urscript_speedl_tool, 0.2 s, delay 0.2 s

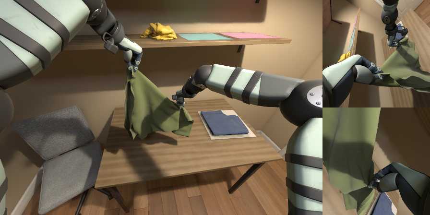R 94 373 488, 0 100 0, -25 0 97, 0, tips 14 30 105, 18 43 106, 6 40 106, -10 39 103. L -102 158 431, -16 96 21, -77 1 -64, 0, tips 11 -31 105, 18 -41 105, 3 -41 106, -11 -41 103. Base. Head -5 38. Camera 1514, 0 62 79, 100 0 0

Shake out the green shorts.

speedl(in_tool([0.008, 0.001, 0.000, 0.00, 0.00, 0.00]), a=5) # right
rq_move(0) # right
set_thumb([0.001, -0.061, -0.012]) # right
set_index([-0.004, 0.058, -0.017]) # right
set_middle([0.002, 0.033, -0.006]) # right
set_ring([0.009, 0.042, -0.010]) # right
speedl(in_tool([0.000, 0.000, 0.000, 0.00, 0.00, 0.00]), a=5) # left
rq_move(255) # left
set_thumb([0.000, 0.000, 0.000]) # left
set_index([0.000, 0.000, 0.000]) # left
set_middle([0.000, 0.000, 0.000]) # left
set_ring([0.000, 0.000, 0.000]) # left
set_base([0.000, 0.000, 0.00])
set_head([0.00, 0.00])
